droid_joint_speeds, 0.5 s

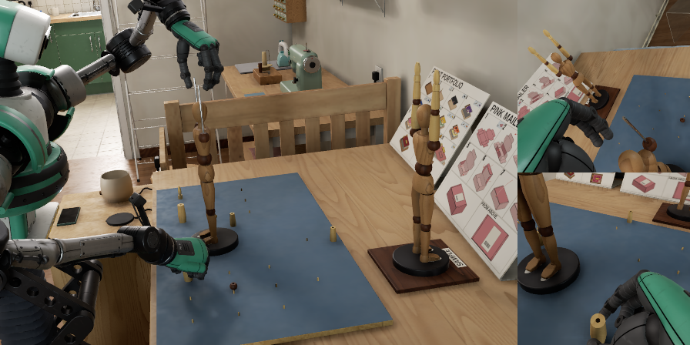R joints 49 86 -75 134 -124 21 -119, 369 -149 46, -10 57 -82, 98 18 0, 13, tips 15 27 124, 15 67 125, 6 43 74, -10 40 66, -21 39 60. L joints 113 36 -67 102 95 -84 33, 443 12 409, -5 -6 -100, -77 64 0, 37, tips 15 -21 124, 24 -73 126, 7 -72 125, -10 -39 62, -22 -39 56. Torso joints 257. Base. Camera 385 -1270 679, 13 92 -36, 98 -16 -7

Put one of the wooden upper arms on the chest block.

[0.04, 0.04, 0.03, 0.05, 0.10, 0.04, -0.05, 0.95, 0.000, 0.009, 0.000, 0.003, -0.012, 0.000, 0.000, 0.000, 0.000, 0.000, 0.000, 0.000, 0.000, 0.000, 0.000, -0.13, 0.23, 0.16, -0.02, 0.19, -0.01, -0.10, 0.63, 0.000, 0.000, 0.000, 0.000, 0.000, 0.000, 0.000, -0.002, 0.002, 0.000, -0.001, 0.005, 0.001, 0.000, 0.005, 0.000, 0.000, 0.000, 0.000]
